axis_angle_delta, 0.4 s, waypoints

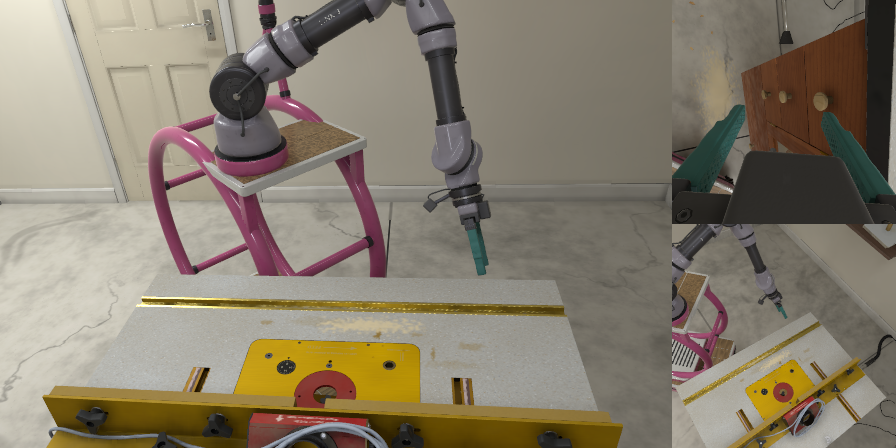R 763 134 849, 47 -15 -87, 51 -76 41, 80. Camera 1370 -670 1587, -69 49 -53, 61 79 -8

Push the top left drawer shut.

done
